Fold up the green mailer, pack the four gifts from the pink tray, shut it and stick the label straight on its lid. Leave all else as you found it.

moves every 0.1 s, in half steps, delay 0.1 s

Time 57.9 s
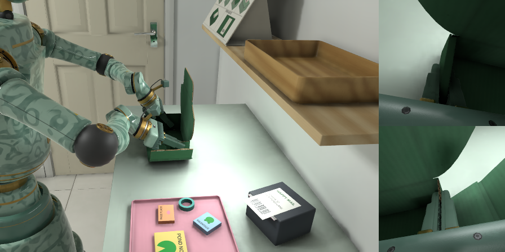C526 R498628480588547511512501401002e451585403 L487633530561579509514501401008e414591586

R501508499
hold
R503508497
R504508499
R504510499500500500500
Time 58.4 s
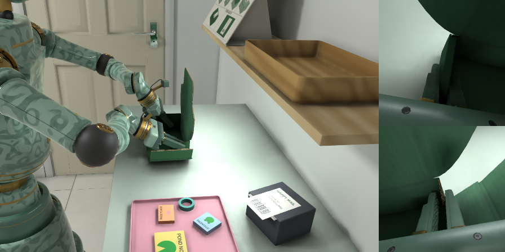C526 R498628480588547511512501401012e451585404 L487633530561579509514501401008e414591586

R507510498
hold
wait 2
L500502497
L500506497499502499504
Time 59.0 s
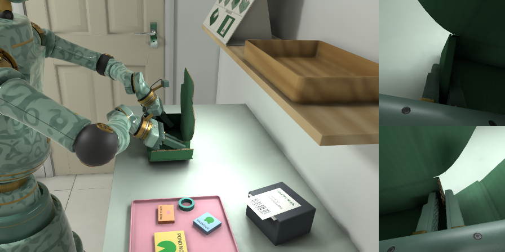C526 R498628480587548512513501401012e451585403 L487633530561579509515501401008e414591586

hold
L500502500500500500500
hold
hold
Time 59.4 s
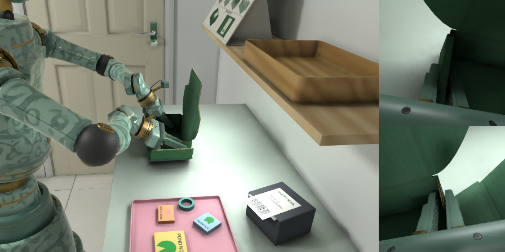C526 R499629480587548511512501401012e451585404 L487634530561579508514500401013e414591586

R501508499
R503510500
R501508499
hold
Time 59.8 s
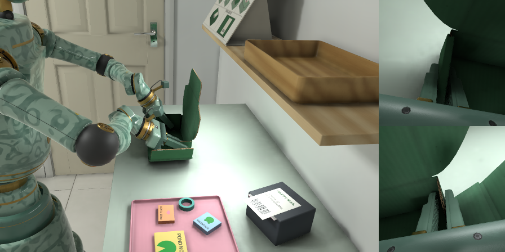C526 R500629480587547511512501401012e451585404 L487634530561579508514500401013e414591586

hold
R499506499500500497488
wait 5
R496508499500500500500
R496512499500500503500
R494516497500500508500
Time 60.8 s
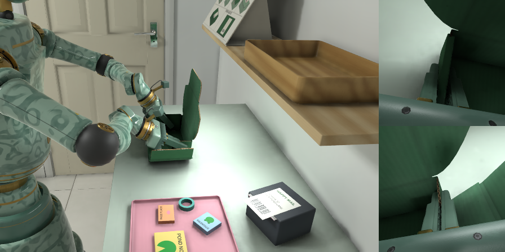C526 R500629480587547511512500401002e451585404 L487634530561579508514500401013e414591586

R493522499499500513500
R491526497499500518500
R490530499497500523500
R489532497497500523500
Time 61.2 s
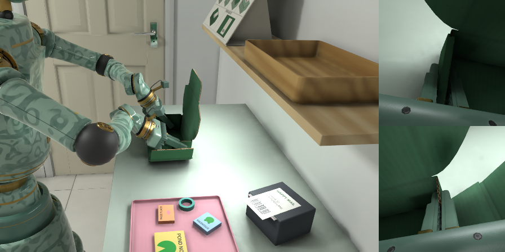C526 R500629480585551511512501401003e451585404 L487634530561579508514500401013e414591586

Re504494501
hold
hold
hold
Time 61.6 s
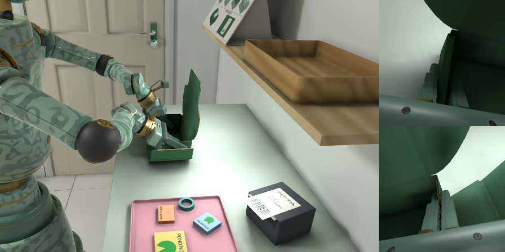C526 R500630480583554510512500401002e452583404 L486634530561579508514500401013e414591586

R496516499500500506500
R497504500500500500510
R499502499
R497500500
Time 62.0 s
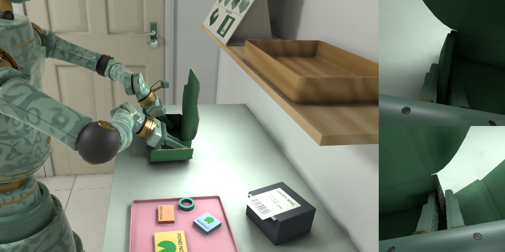C526 R499630480584554510512500401012e452583404 L487634530561579508514500401013e414591586

R486496497
R476494496
R484500496
R496508499
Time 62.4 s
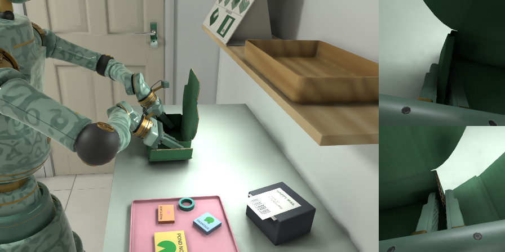C526 R496629480583554511512500401012e451584403 L487634530561579508514500401013e414591586

R503510500
R507510501
R510510501
R510510501
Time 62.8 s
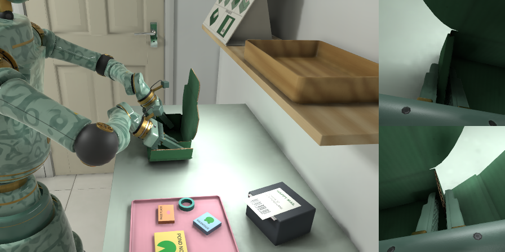C526 R497630480583555510512501401012e451584403 L487634530561579508514500401013e414591586

hold
R503506500
hold
hold
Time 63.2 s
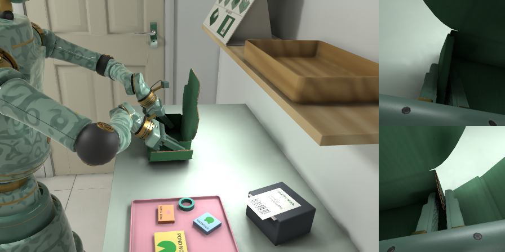C526 R498631480583555511512501401012e451584404 L487634530561579508514500401013e414591586

R499504499
R497504497e500498503
R496504499
hold
hold
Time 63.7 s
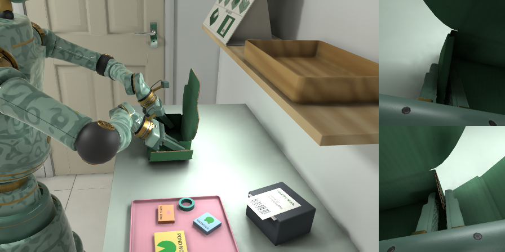C526 R498631480583555510512500401012e451583404 L487634530561579508514500401013e414591586

L500500500500500500497
hold
hold
L499500499501500499497
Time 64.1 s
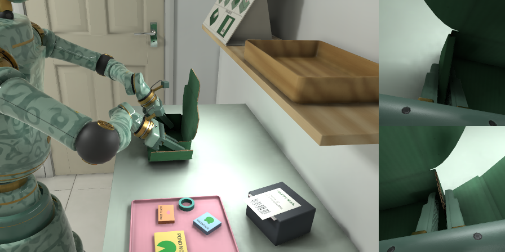C526 R497631480583555510512501401012e451583404 L487634530561579508514499401011e414591586

hold
hold
hold
hold
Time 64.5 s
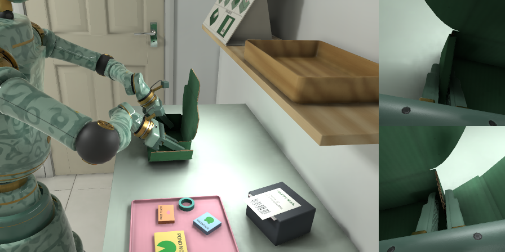C526 R497631480583555511512500401012e451583404 L487634530561579508514500401009e413591586

hold
hold
hold
hold
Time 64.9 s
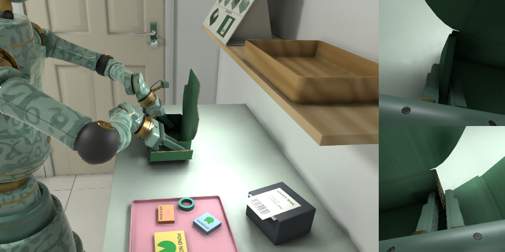C526 R497631480583555510512500401012e451583404 L487634530561579508514500401009e413591586

R500498500499500501500
R500494500499500507500
R506494500499500516500
R506496500497500523500
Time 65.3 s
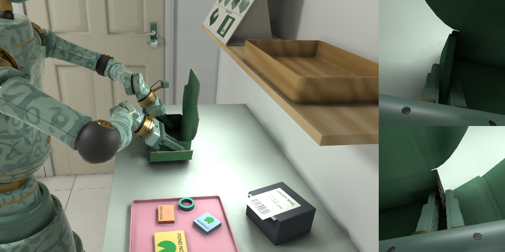C526 R497630480581558510512500401012e452583404 L487634530561579508514500401009e414591586

R503498500499500516500
hold
hold
R500498500500500500488
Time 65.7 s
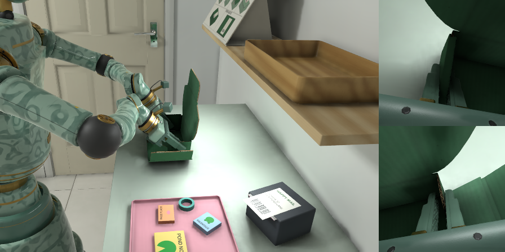C526 R498630480574566510512501401012e453580404 L487634530561579508514500401009e414591586

hold
hold
hold
R499500501500500500500
hold
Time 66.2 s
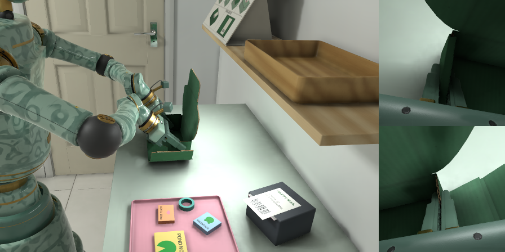C526 R499630480574566509512500401002e453580404 L487634530561579508514500401009e414591586

R499500501500500497500
R496500501500500492500
R494502500501500484500
R493506502504498479500 L500500500
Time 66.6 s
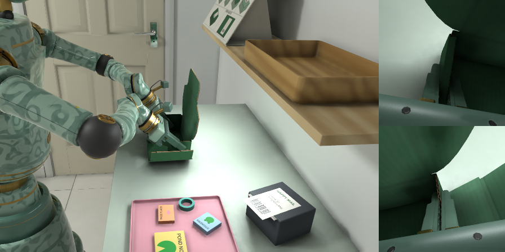C526 R498630480575565508511500401002e453580404 L487634530561578508514500401009e413591586

R490506502503498480500
R490506502501498487500
hold
hold
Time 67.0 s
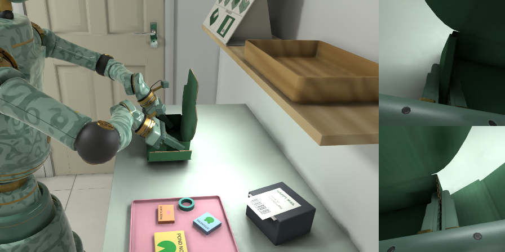C526 R498629480582556509511500401002e451583404 L486634530561579508513499401009e413591587

L501498499500498500497
L501500499
L501504499
L501510499
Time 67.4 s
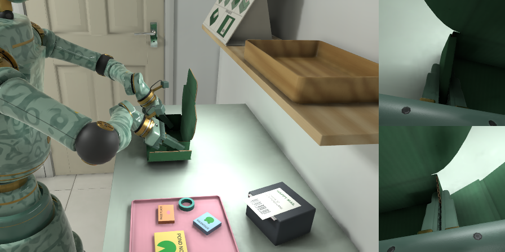C526 R498630479583556509511500401002e451584404 L486634530561579508514499401009e413591587

L501516499
L501520501
hold
hold
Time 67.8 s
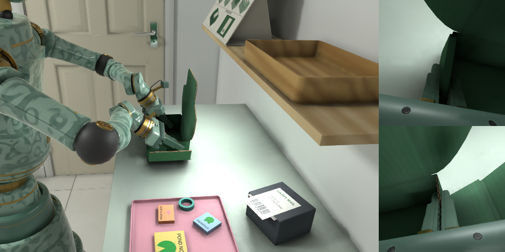C526 R498630479583555510511500401002e451584404 L486634530561579507513499401008e413591586

L500512500
L500502497500500500500e503496500
Le504494501
hold
hold
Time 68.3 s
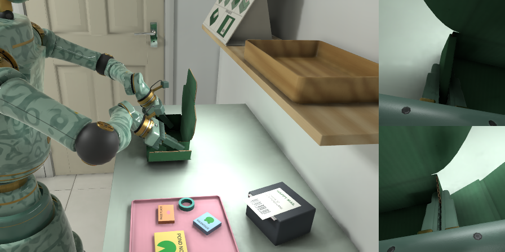C526 R498630479583555509511500401002e451584404 L486634530561579507513499401008e414591587

L499500499
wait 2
R497502500500500500500e501494501
R499500499500500500510
R499498499
